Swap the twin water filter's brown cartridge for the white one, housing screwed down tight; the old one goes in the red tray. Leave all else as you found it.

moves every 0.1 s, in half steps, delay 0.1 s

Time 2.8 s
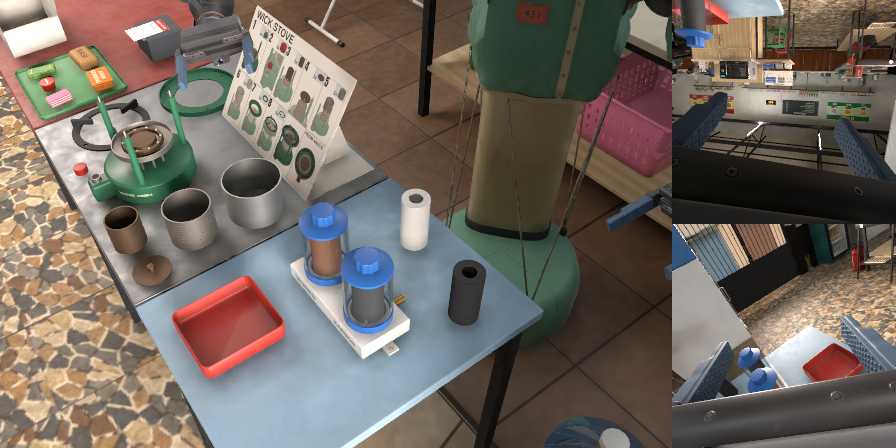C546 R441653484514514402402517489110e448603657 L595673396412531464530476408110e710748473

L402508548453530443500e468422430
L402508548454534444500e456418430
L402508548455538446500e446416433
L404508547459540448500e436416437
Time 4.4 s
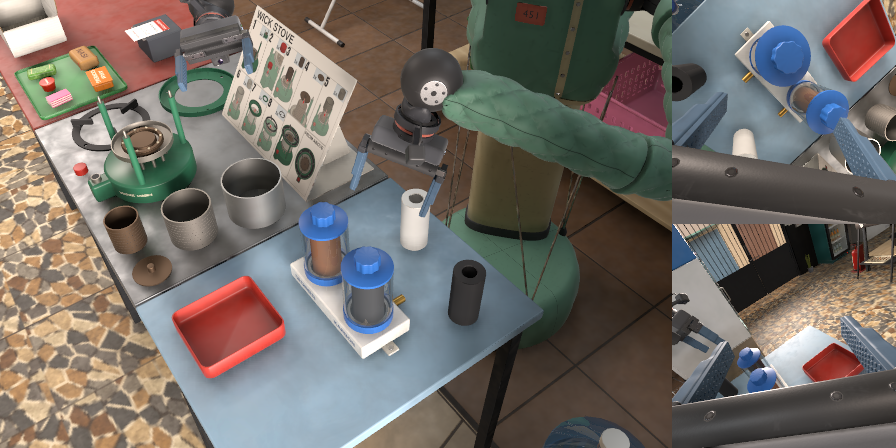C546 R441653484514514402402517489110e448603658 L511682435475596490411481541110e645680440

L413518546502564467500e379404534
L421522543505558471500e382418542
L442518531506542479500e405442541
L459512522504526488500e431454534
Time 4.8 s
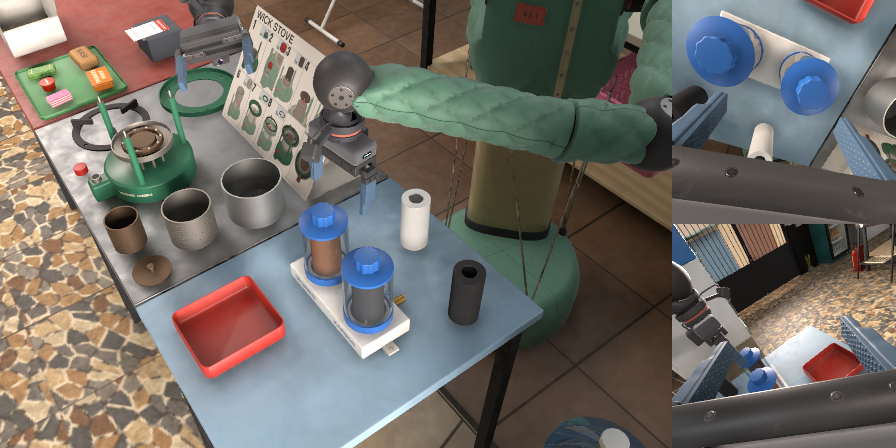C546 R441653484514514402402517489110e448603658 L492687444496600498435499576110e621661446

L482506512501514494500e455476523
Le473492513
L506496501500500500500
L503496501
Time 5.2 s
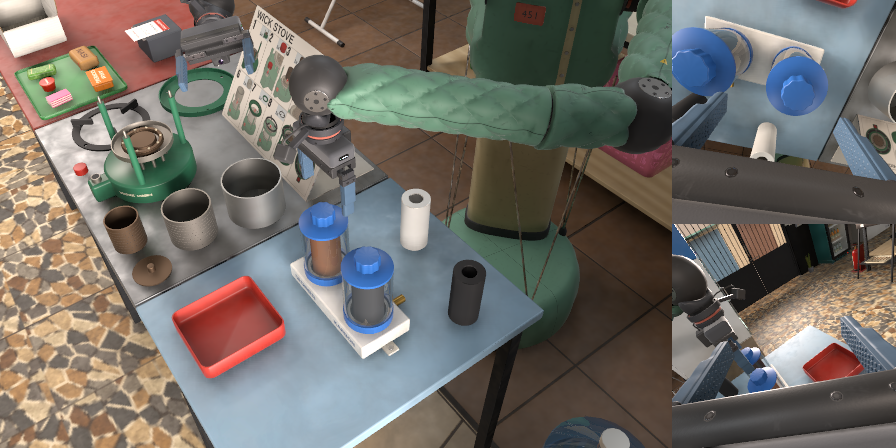C546 R441653484514514402402517489110e448604658 L488689446500600500442500581110e614654450

hold
L499500506500500500476
L493506514
L485520524501500502460
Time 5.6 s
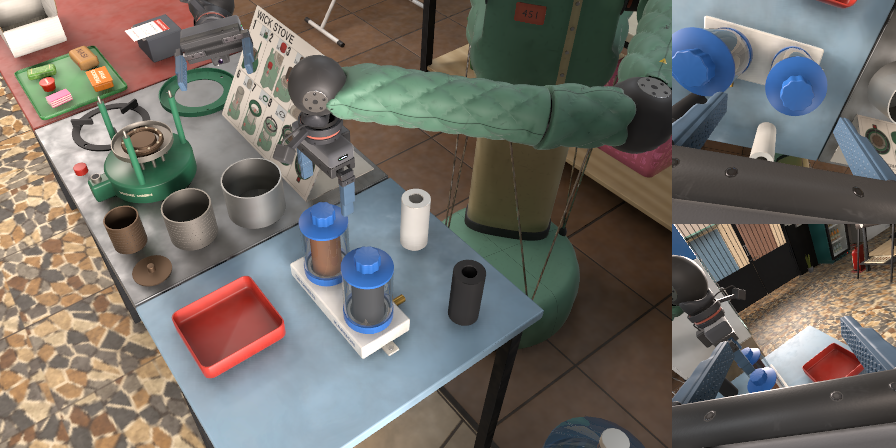C546 R441653484514514402402517489110e448603658 L488689446500600500442500581110e614654450

L485542522501500502470
L493560512
L501562504
L504554502
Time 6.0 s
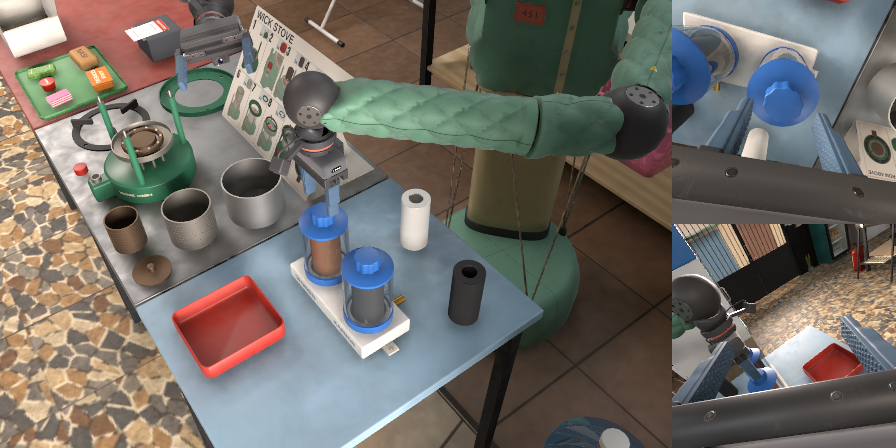C546 R441653484514514402402517489110e448603658 L485699450500600501442500581061e611658451

L504540502
L504526502
L502512503
hold
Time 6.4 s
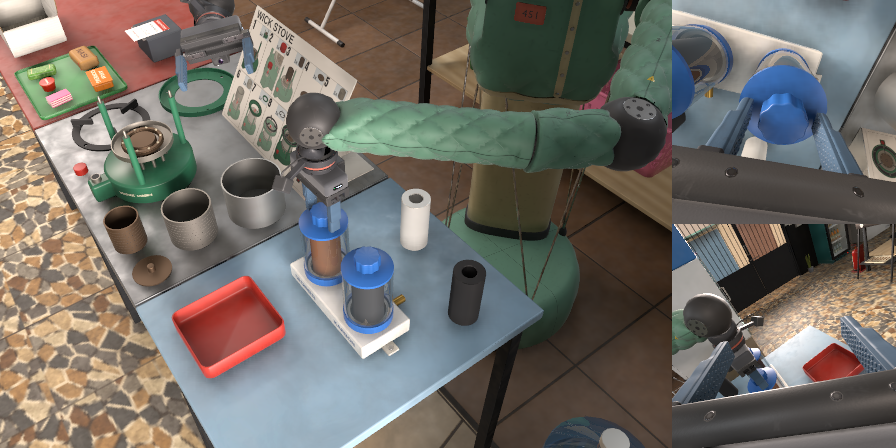C546 R441653484514514402402517489110e448603658 L485707450500600501442499581061e612663451

hold
L503498501500500500469
hold
hold
hold
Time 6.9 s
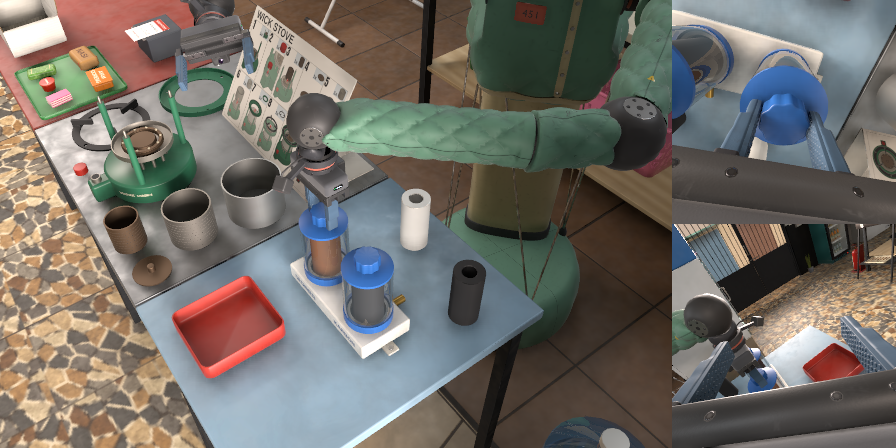C546 R441652484514514402402517489110e448603658 L485707450500600500442500581043e612663451

hold
hold
L502502503500484500500
L502502503500464500500
L502500503500432500500
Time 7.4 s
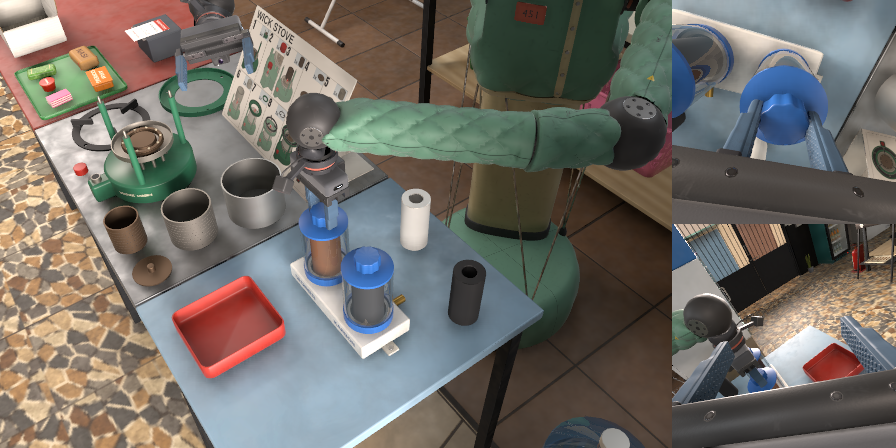C546 R441653484514514402402517489110e448603658 L485707450500600500439500579043e612663451

L502500503500406500500e482516509
L502500503500392500500
L502500503500388500500
L502500503500388500500
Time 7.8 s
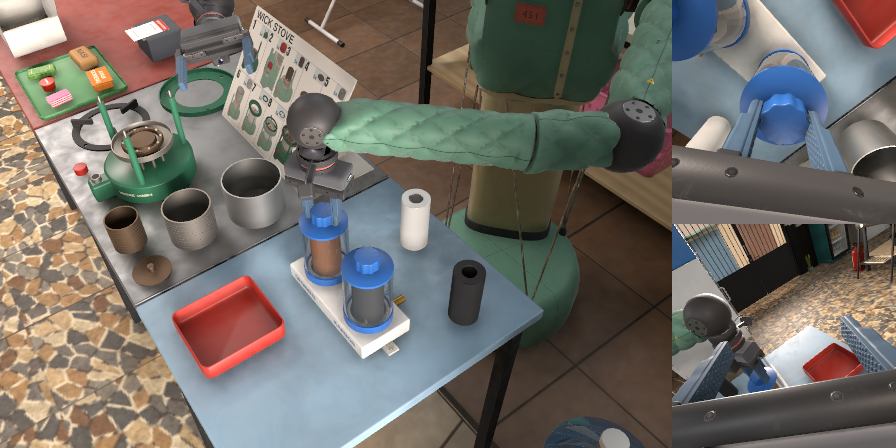C546 R441653484514514402402517489110e448603658 L485707450500600500409500541043e612665451

L502500503500390500500e481518510
L501500502500390500500
L501500502500392500500
L499500503500388500500
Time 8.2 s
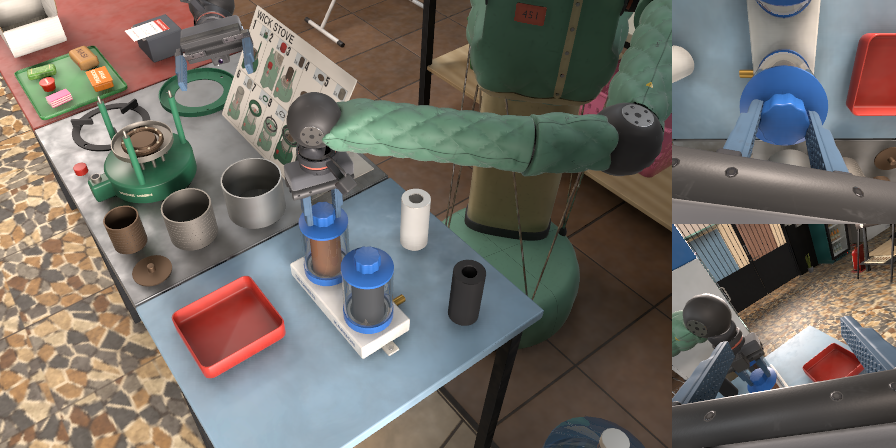C546 R441652484514514402402517489110e448603658 L485707450500600500410500456043e612667451

L499500503500388500500e480524513
L499500503501388502500
L499500503501390502500
L501500502501390502500
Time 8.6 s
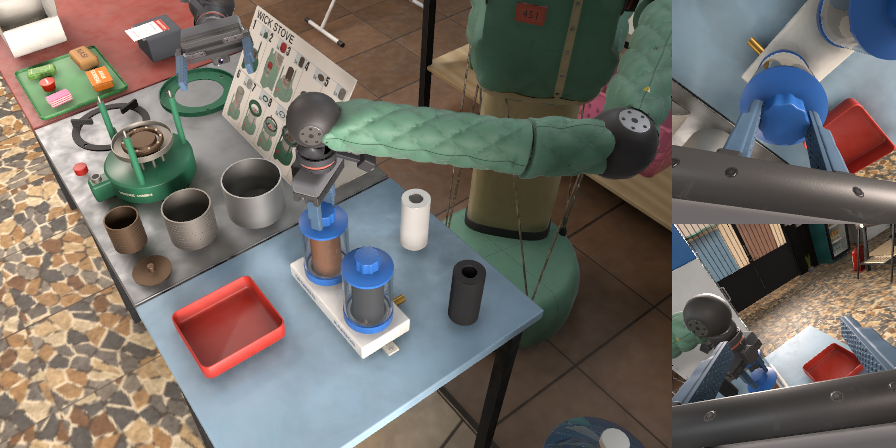C546 R441652484514514402402517489110e448603658 L485707450500600500469500405043e611670452

L501500502501392502500
L499500503501390502500
L499500503501390502500
L499500503501390502500e480524513
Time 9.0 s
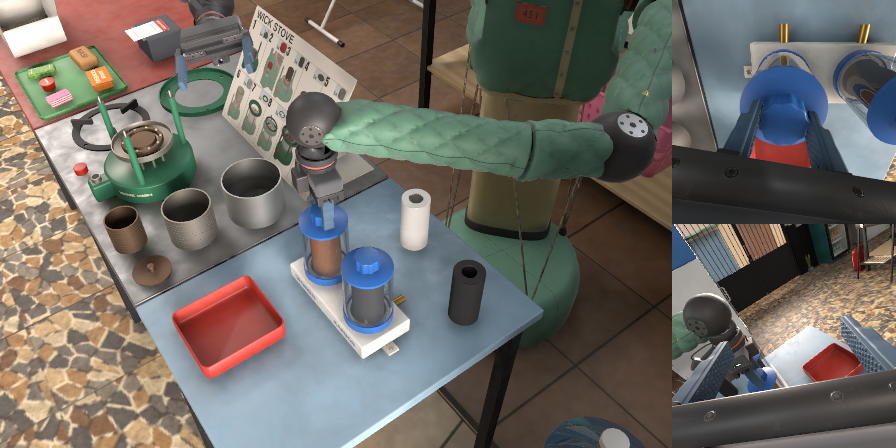C546 R441652484514514402402517489110e448603658 L485707450500600500545500411043e610672452

L499500503501388502500
L501500502501390502500
L501500502499392503500
L501500502498390501500
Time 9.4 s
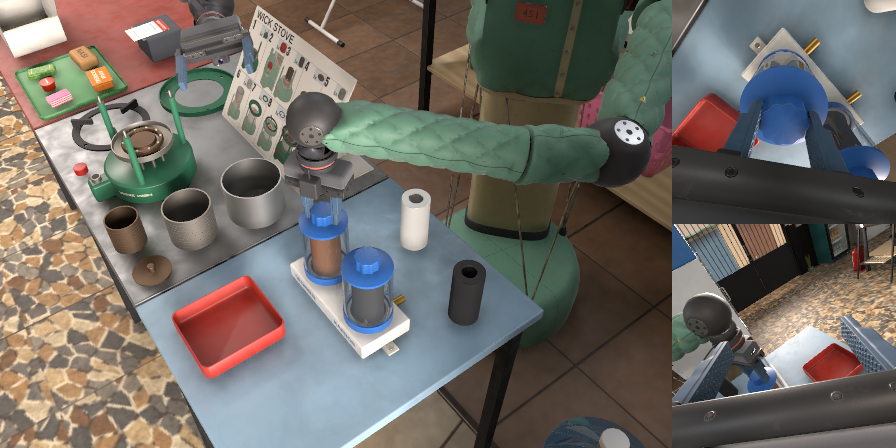C546 R441652484514514402402517489110e448603658 L485707450500600500592500460043e610675453

L501500502501392502500e481530515
L501500502501390502500
L501500502501392502500
L501500502500388500500
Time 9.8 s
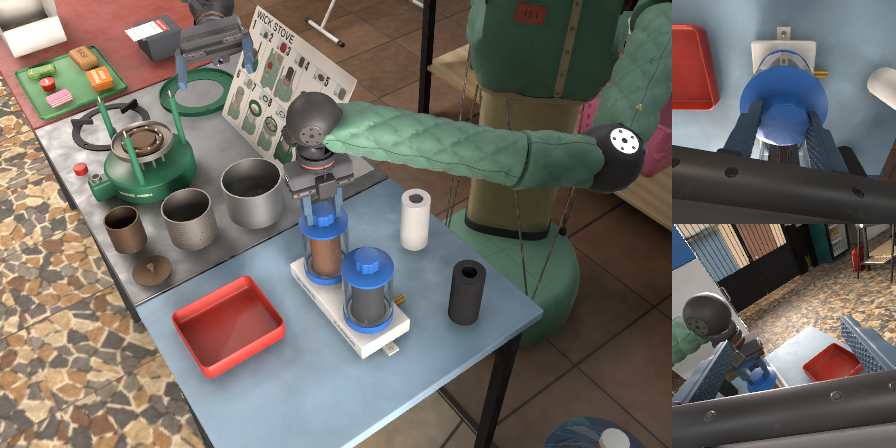C546 R441653484514514402402517489110e448603658 L485707450500600500589500545043e609680454

L501500502500398500500
L501500502500434500500
hold
hold
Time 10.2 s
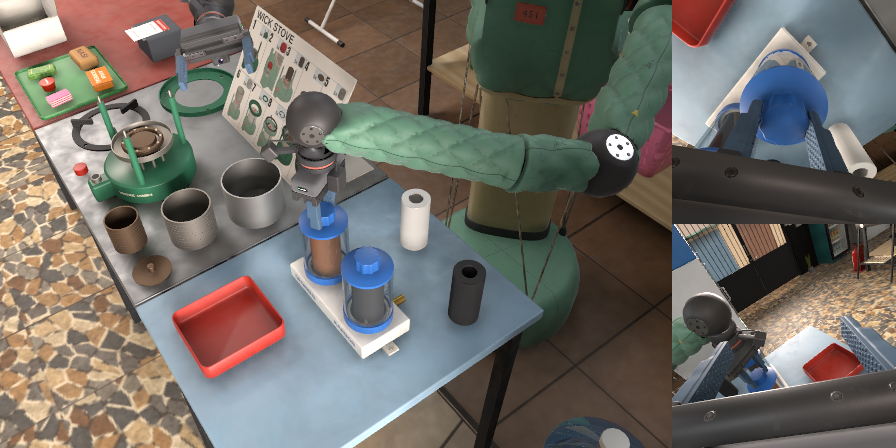C546 R441652484514514402402517489110e448603658 L485706450500600500542500591043e608683455

hold
L504496502
hold
hold
hold
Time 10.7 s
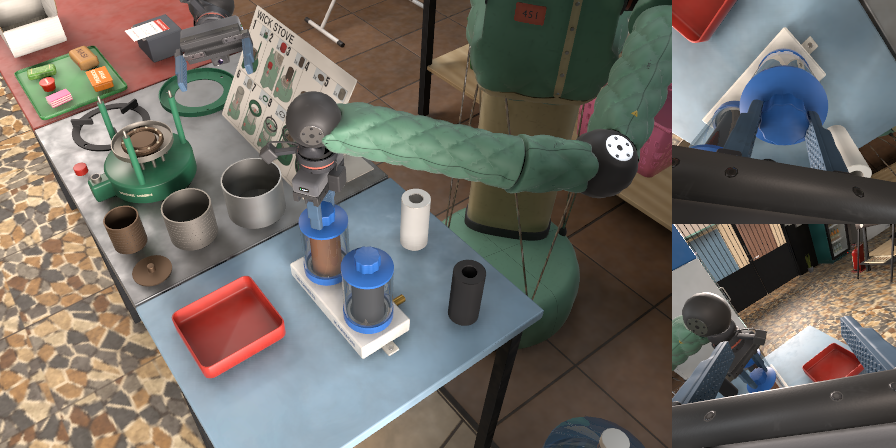C546 R441653484514514402402517489110e448603658 L485706450500600500540500592043e608683455

L502498503500508500524e489488505
L501500504500520500500e493472500
L501500502498554501500e501440490
L503498501501586502500e501436490
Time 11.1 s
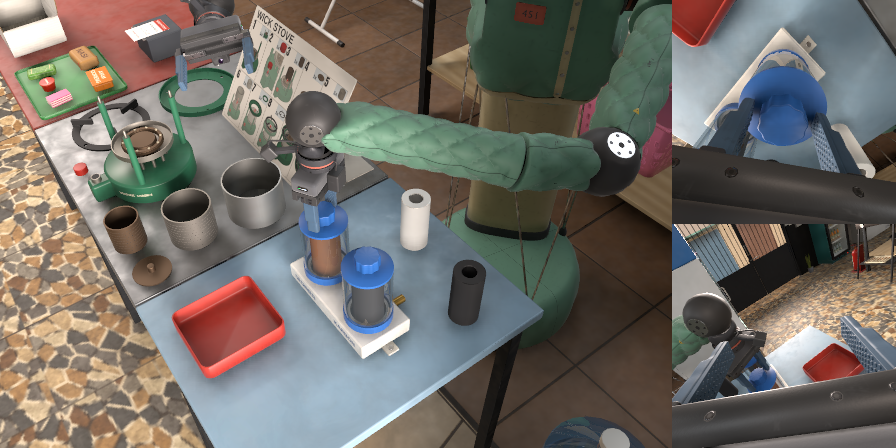C546 R441652484514514402402517489110e448603658 L485707450500600500546500589067e608680454

L504496499501604502500
L502498503501608502500
L501496502500608500500
L503496501498608501500
